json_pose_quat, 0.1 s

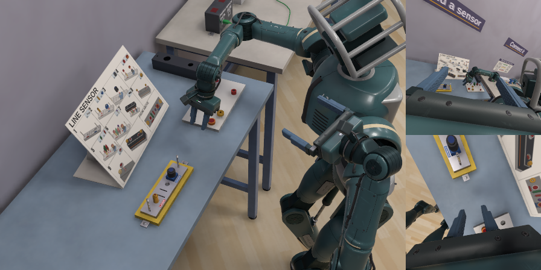R 477 -157 122, 21 8 -97, 77 -63 11, 36. L 238 267 531, 59 -81 -7, -78 -59 20, 110. Base. Camera 493 1111 1388, -1 -69 -72, -100 8 -6
{"right": {"position": [0.477, -0.157, 0.122], "rotation": [0.007, 0.896, 0.428, 0.113], "gripper": 0.036}, "left": {"position": [0.238, 0.267, 0.531], "rotation": [0.370, 0.683, -0.262, 0.573], "gripper": 0.110}, "base": [0.000, 0.000, 0.000]}

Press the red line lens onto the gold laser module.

{"right": {"position": [0.448, -0.199, 0.117], "rotation": [0.003, 0.925, 0.356, 0.131]}, "left": {"rotation": [0.369, 0.683, -0.262, 0.573]}}
